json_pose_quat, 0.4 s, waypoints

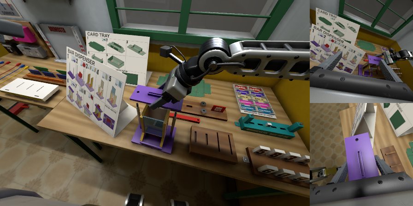R 403 36 228, 11 59 -80, 98 -18 0, 75. L 319 315 446, 77 -41 -50, -33 -91 24, 110. Base. Camera 117 10 524, 65 8 -75, 12 -99 0
{"right": {"position": [0.403, 0.036, 0.228], "rotation": [0.202, -0.728, -0.609, -0.242], "gripper": 0.075}, "left": {"position": [0.319, 0.315, 0.446], "rotation": [0.188, 0.860, -0.090, 0.465], "gripper": 0.110}, "base": [0.000, 0.000, 0.000]}

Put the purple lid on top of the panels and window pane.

{"right": {"position": [0.379, 0.039, 0.208], "rotation": [0.202, -0.729, -0.608, -0.243], "gripper": 0.065}}
